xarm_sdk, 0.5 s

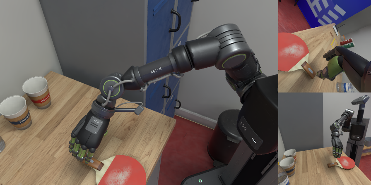R 612 -87 119, 22 -17 -96, 66 75 2, 51, tips 16 17 113, 25 84 114, 6 84 114, -11 85 111, -28 84 97. Camera 585 296 758, -20 -64 -74, -95 31 -1
arm.set_servo_cartesian([612.0, -87.0, 118.5, 178.9, 16.3, 138.2])
arm.set_gripper_position(521)
arm.move_thumb(15.8, 16.6, 113.3)
arm.move_index(24.7, 83.7, 113.5)
arm.move_middle(6.5, 84.2, 114.2)
arm.move_ring(-11.3, 84.7, 111.3)
arm.move_little(-28.4, 84.3, 96.8)

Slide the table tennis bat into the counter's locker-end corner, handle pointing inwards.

arm.set_servo_cartesian([615.7, -90.9, 114.3, 180.1, 18.8, 139.1])
arm.set_gripper_position(519)
arm.move_thumb(15.8, 16.5, 113.3)
arm.move_index(24.7, 84.2, 113.8)
arm.move_middle(6.4, 84.4, 114.2)
arm.move_ring(-11.3, 84.8, 111.4)
arm.move_little(-28.4, 84.1, 96.9)
